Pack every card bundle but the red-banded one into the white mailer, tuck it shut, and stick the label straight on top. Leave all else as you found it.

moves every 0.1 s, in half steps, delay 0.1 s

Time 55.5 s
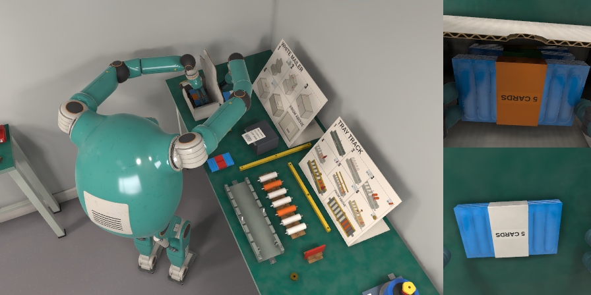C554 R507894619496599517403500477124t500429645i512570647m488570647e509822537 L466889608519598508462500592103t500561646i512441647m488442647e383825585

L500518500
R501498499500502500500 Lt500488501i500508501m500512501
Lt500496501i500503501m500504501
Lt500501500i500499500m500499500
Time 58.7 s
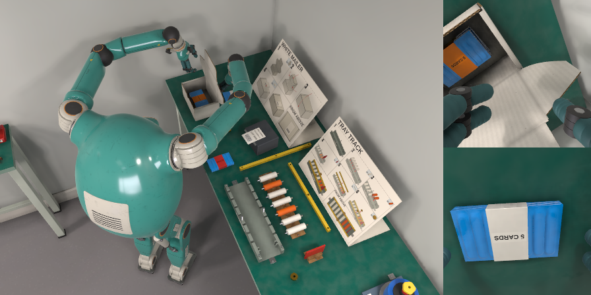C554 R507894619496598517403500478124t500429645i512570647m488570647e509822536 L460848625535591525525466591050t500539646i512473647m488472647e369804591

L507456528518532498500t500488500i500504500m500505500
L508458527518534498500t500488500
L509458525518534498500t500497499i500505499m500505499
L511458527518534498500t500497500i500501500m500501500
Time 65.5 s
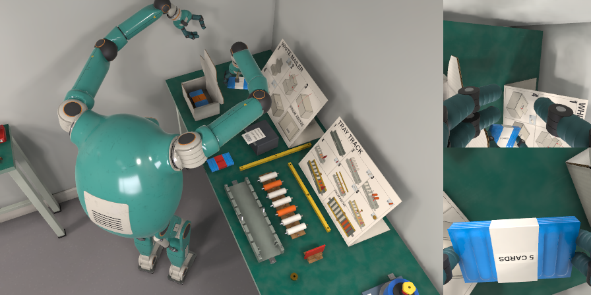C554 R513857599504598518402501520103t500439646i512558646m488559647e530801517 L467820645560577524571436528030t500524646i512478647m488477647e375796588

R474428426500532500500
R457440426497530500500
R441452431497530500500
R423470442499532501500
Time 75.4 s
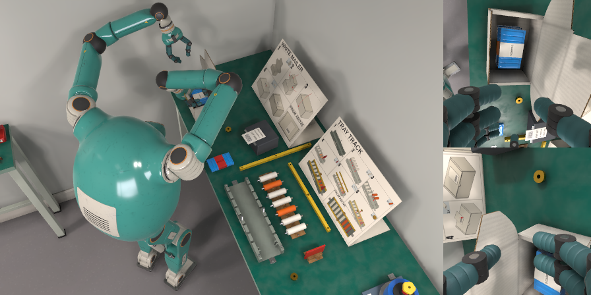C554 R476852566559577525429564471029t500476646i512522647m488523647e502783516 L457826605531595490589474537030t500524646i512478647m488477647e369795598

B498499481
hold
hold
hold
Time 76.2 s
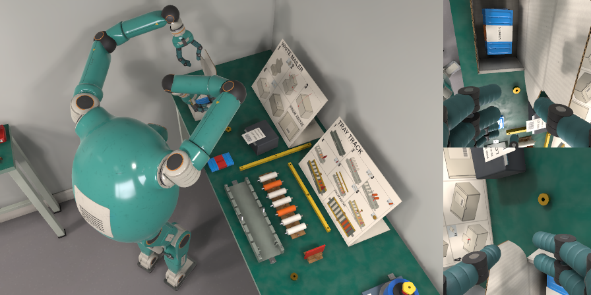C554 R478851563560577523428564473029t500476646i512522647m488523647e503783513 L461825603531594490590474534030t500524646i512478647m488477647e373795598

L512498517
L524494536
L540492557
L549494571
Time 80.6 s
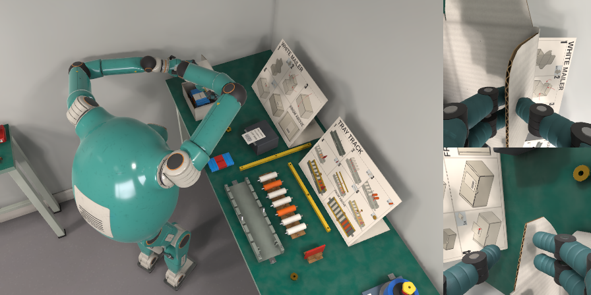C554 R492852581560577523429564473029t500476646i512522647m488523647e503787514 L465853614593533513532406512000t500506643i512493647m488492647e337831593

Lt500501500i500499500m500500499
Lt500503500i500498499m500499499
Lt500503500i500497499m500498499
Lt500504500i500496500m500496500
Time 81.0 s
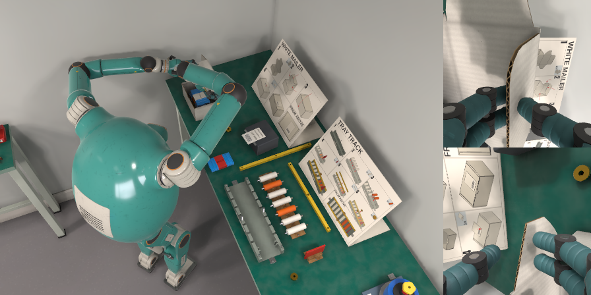C554 R492852581560577523429564473029t500476646i512522647m488523647e503787514 L465853614593534513532406512002t500510644i512491646m488490646e337831593

Lt500514501i500487500m500487500
Lt500517501i500487500
Lt500517501i500490500m500491500
Lt500511500
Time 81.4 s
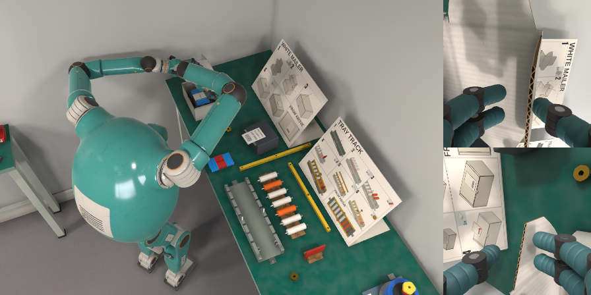C554 R492852581560577523429564473029t500476646i512522647m488523647e503787514 L465853614593534514532406512032t500528645i512479646m488479646e337831593

Lt500506500
Lt500501500
Lt500498501
Lt500496501
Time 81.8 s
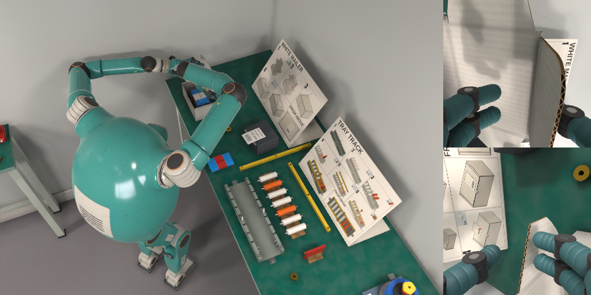C554 R492852581560577523429564473029t500476646i512522647m488523647e503787514 L465853614593534514532406513039t500533646i512477646m488477647e338831593

L500500500t500494500
L493496499t500493500
L483490498t500493500
L476484497t500494500
L473482497t500495499
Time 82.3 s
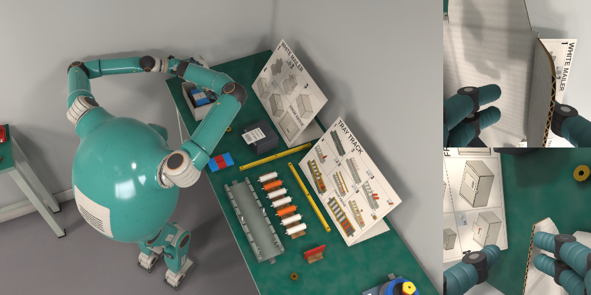C554 R492852581560577523428564473029t500476646i512522647m488523647e503787514 L462851614593534514533406513032t500526646i512477646m488477647e334829593

L463474496
L452464496
L444456510499496510500e454424490
L444456533498494520500t500501500
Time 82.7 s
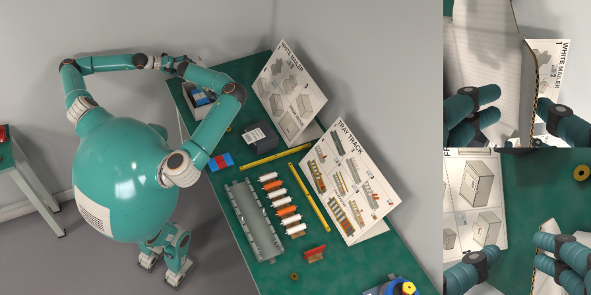C554 R492852581560577523429564473029t500476646i512522647m488523647e503787514 L454846614593535514533407513029t500524645i512477646m488477647e326818591

L464466565497492527500t500500501
L493484587495490531500
L528506587493490534500
L556522575493488534500
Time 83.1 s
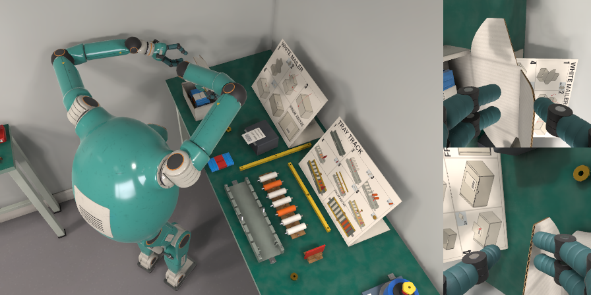C554 R492852581560577523429564473029t500476646i512522647m488523647e503787514 L448840629582554519551416518029t500524646i512477646m488477647e333811595

L571534561495488534500t500500499
L574542553497488533500
L559538539498490526500
L542528528499492518500
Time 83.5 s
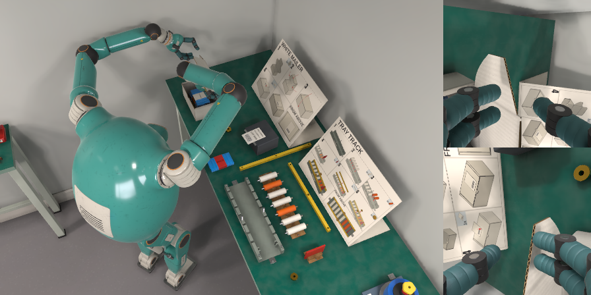C554 R492852581560577523429564473029t500476646i512522647m488523647e503787514 L462848641565573521568431526029t500524645i512477646m488477647e358813600

L520516516500494511500
hold
hold
hold
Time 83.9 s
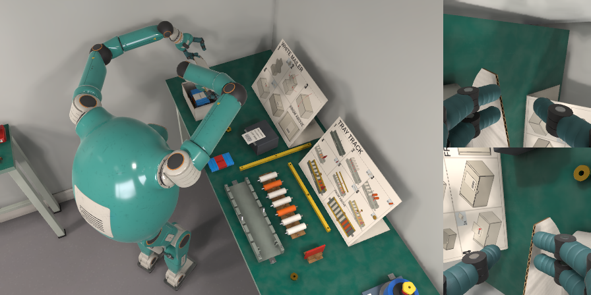C554 R492852581560577523429564473029t500476646i512522647m488523647e503787514 L466851644560577523572436528029t500524645i512477646m488477647e364813600

R500516500 L500516500
R500532500t500505500i500496500m500495500 L499532501t500497500i500504500m500504500
R501542499t500506500i500495500e497516506 L497542503t500496500i500505500m500505500
R501540499t500506500i500495500m500495500 L497542503501500499500m500505500
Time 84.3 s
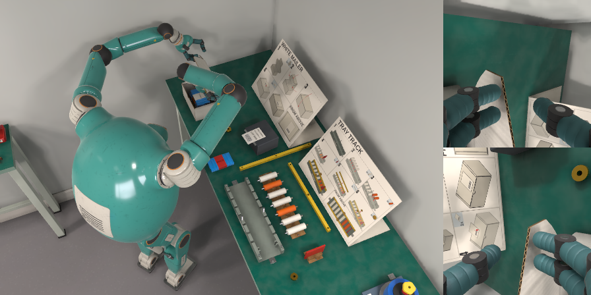C554 R492856581560577523428564472025t500479646i512521647m488521647e503789515 L466856645560577523572436528026t500522645i512479646m488479647e363815600

R501536499t500506500i500495500m500495500 L499538501t500496500i500505500m500505500
R500532500t500506500i500495500m500495500 L500532500t500496500i500505500m500505500
R500518500t500506500i500495500m500495500 L500516500t500496500i500505500m500505500
Rt500506500i500495500m500494500 Lt500496500i500505500m500505500
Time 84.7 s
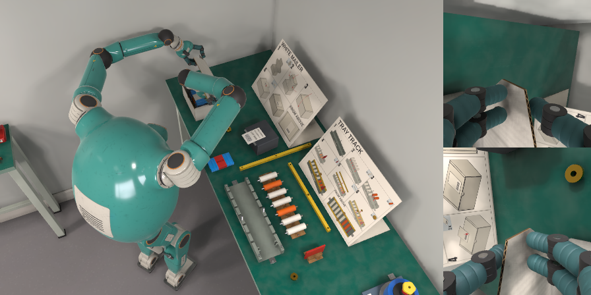C554 R492864581560577523429564472011t500486646i512514647m488514647e503793516 L466863645560576523571436528014t500517645i512485647m488486647e363819600

Rt500500499i500499500m500494500 L500500500t500496500i500505500m500505500
Rt500503499i500498499m500498499 Lt500496500i500505500m500505500
Rt500506497i500496498m500497498 Lt500501500i500505500m500501500
Rt500510496i500494497m500495497 Lt500498499i500501499m500502499
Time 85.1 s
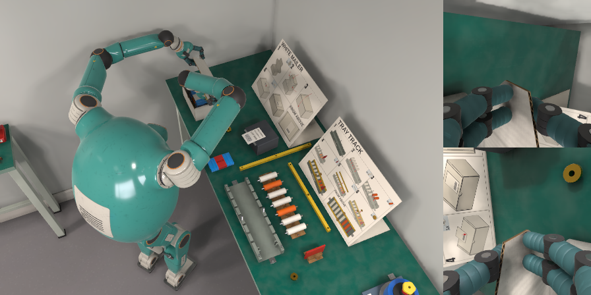C554 R492864581560577523428564472008t500488646i512513647m488513647e503793515 L466863645560576523571436528009t500515646i512489647m488489647e363819600

Rt500509496i500493497m500493497 Lt500494498i500503498m500505498
Lt500491496i500504497m500507497
Ri500494498 Lt500492497
Rt500506498 Li500504499m500508497
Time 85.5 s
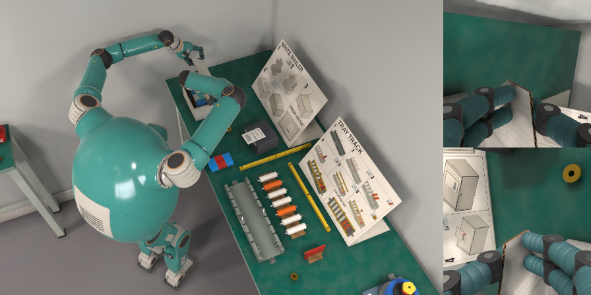C554 R492864581560577523428564472004t500491644i512511646m488512646e503793515 L466863645560577523571436528004t500512644i512491646m488489647e363819600

R500500500501502499500m500493497 L500500500499498499500
R496498499507508501500 L496498499493490496500
R493498499516516504500 L491500497486482492500
R490500499521524504500 L490500496481478488500
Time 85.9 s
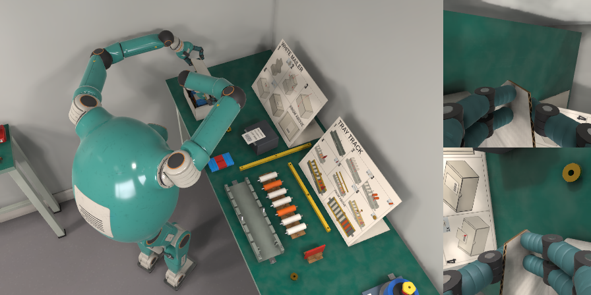C554 R491864581560576524426564481003t500491644i512511646m488512646e503793516 L465863645560576523567436536004t500511644i512492646m488489647e362819600

R489502498523526505500 L490500493480474486500
R487500499524526506500 L490500493478474488500
R487498499524526506500 L490498493477474487500
R487500499524526506500i500498500m500492497 L490500493477474487500
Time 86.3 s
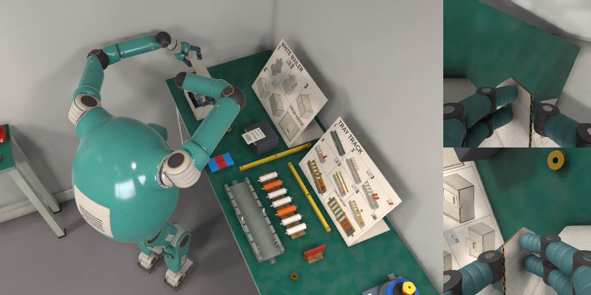C554 R489864581561575525422563503003t500491645i512509645m488512646e502795516 L463863643562575523555437555004t500512644i512493645m488489647e358820599

R487502499524526506500 L491500492477474487500i500501500m500509496
R486502500526526505500 L493500490476474488500
R486500500526526505500 L491500489474476487500
R487500502524526506500 L491500489474476487500
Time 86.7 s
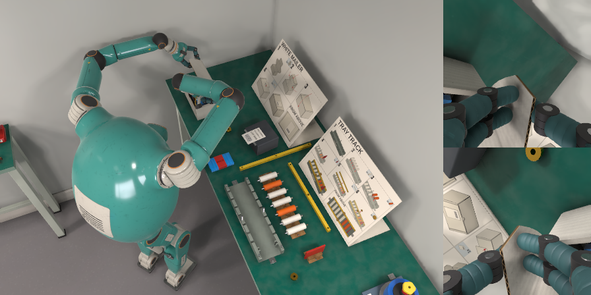C554 R486864580563573527423555532003t500490645i512508645m488513646e501798518 L460863641565573522535447577003t500512644i512494645m488489647e354821599

R486500503524524506500 L491500489474476487500
R486502503527524506500 L491502489474478487500
R485502505527524506500 L493502488474480487500e481500496
R485500505526524508500 L491502486473480488500
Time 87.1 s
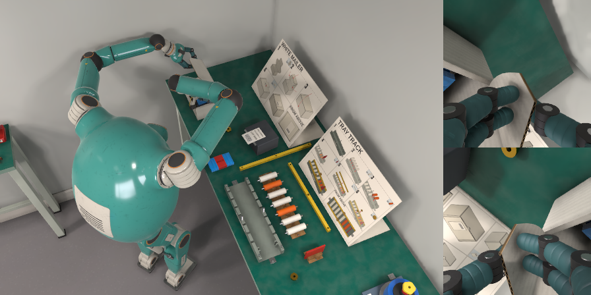C554 R483864581565571529429543556002t500490645i512508645m488512646e499801519 L459863639568571519516461590002t500512644i512494645m488491646e351822598

R483500506526524508500 L492500485471480487500t500493498
R483502509529522508500t500504499i500502501m500494498 L494502483471482487500
R482502510530522506500 L495502482471482487500
R482500510530520506500t500505498 L494502480471484487500i500501500m500507498
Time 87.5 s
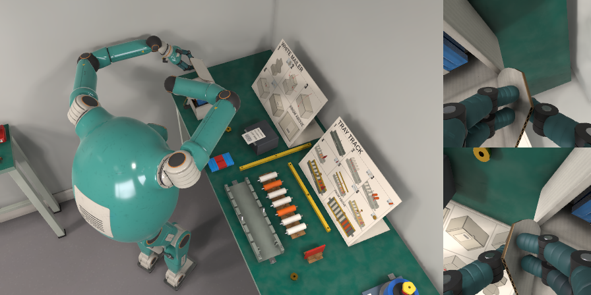C554 R480864583566568532437527572002t500490645i512508646m488510646e497804520 L458863636572568514502478598001t500510644i512494645m488492646e347823597

R481502512529520508500t500503499i500500499m500498499e486510509 L495504479470486485500
R482504513530520506500 L496506477467488485500i500502500
R482504516530518506500t500502499 L496506477468488487500t500494497
R484504517530518506500 L499506477470486488500i500503499
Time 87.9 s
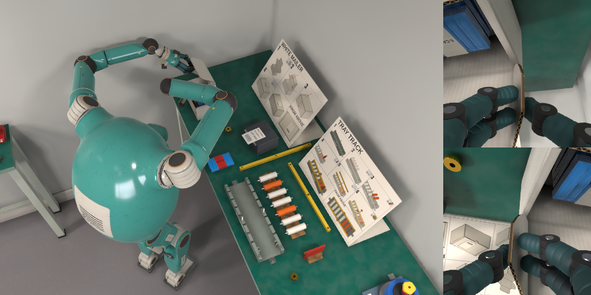C554 R476865586568564537449504586001t500491645i512509645m488509645e494808522 L457864630578563506489505599000t500510644i512494646m488493646e343827596

R484506517530518506500i500500501 L501506476470486488500t500494498
R484508517529518508500t500503499 L499510475468486487500m500506498
R481512515527516506500m500499500 L496514477470486488500
R478522506523512499500 L488524481481490488500i500504498m500506497
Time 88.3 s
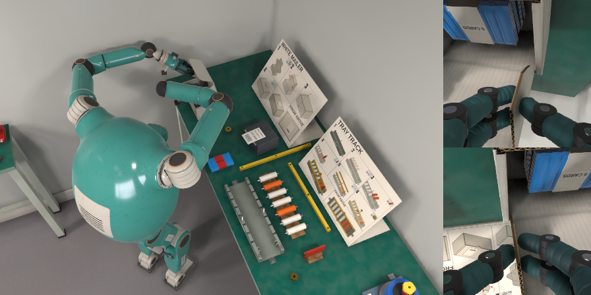C554 R472866590570559541461483591001t500491645i512509646m488509645e489813524 L457866625583556501479528594000t500509644i512493646m488493646e340830595

R474532495515506492500 L478534485494496486500
R476540488507500484500m500498500 L473544491505502486500
R480542486499494480500 L474544495514508485500
R485542486494492480500 L479546499521510487500
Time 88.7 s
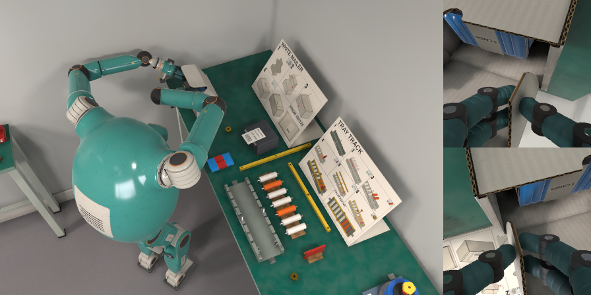C554 R468873588575550543461480590001t500491645i512509646m488510646e482819526 L453872623587548502481530594000t500510645i512493646m488493646e334838590

R491536486492492482500t500503499i500499499m500498499 L483540503521508489500
R495522490495496487500 L489526503514506494500
R497506497498498496500i500499500
Rt500503499i500499500m500497499
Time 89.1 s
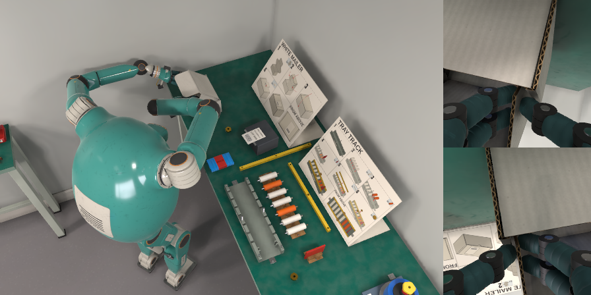C554 R466878586578542545456488589000t500492645i512509646m488510646e479822526 L450878624591541503488520597000t500510645i512494646m488493646e332845586

Rt500504498i500498499m500496498
R500500500500500500500i500497498m500495498
Ri500497499
hold
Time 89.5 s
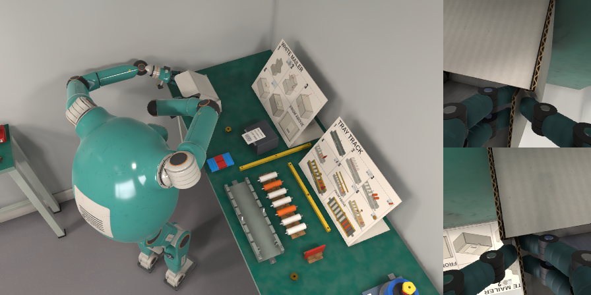C554 R466879586578542545455488589000t500492645i512508646m488509646e479822527 L450878624591542503488520597000t500510645i512493646m488493646e332845586

Lt500493497m500505499
R500500500500500500500
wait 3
Rt500504499
Rt500502499i500499499m500498499
Rt500499500i500501500m500501500
Rt500498500i500502500m500502500
Rt500497500i500503500m500503500
Rt500496500i500504500m500504500
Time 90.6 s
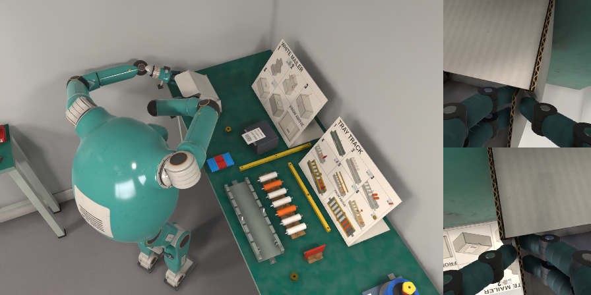C554 R466878586579542545455488589003t500490645i512510646m488511646e479822527 L450878624591542503488520597000t500510645i512493646m488493646e332845586

Rt500492500i500506500m500505500
Ri500505501
Rt500495501i500504501m500503501
hold
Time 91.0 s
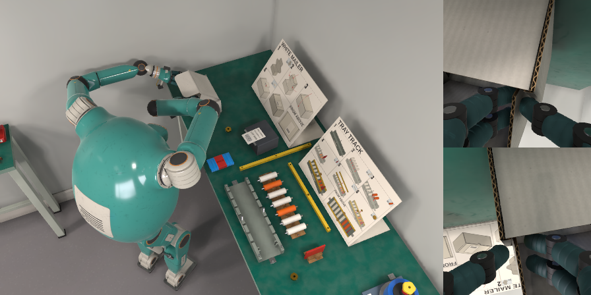C554 R466879586578542545455488589018t500482646i512516646m488517647e479822527 L450878624591542503488520597000t500510645i512494646m488493647e332845586

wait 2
Ri500501500
R490496496499500501500
R474488489i500501500e486490506
R456484480499498501500t500491500i500509500m500509500e471474511
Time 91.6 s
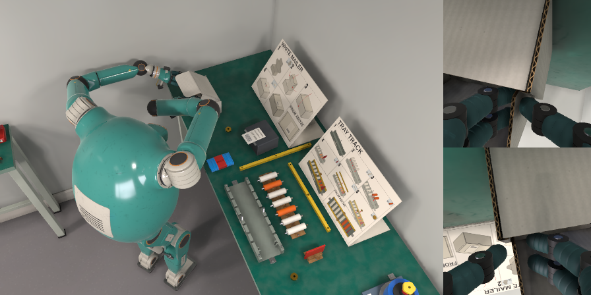C554 R464877585578543545455488589018t500482646i512517646m488517647e478821527 L450878624591542503488520597000t500510645i512494646m488493647e332845586

R442484471497496503500t500483500i500517500m500517500e459462514
R441486469492490503500t500478500i500522500m500522500e464450512
R445488473483480506500i500517500e475440509
R450488478479472508500e485428505
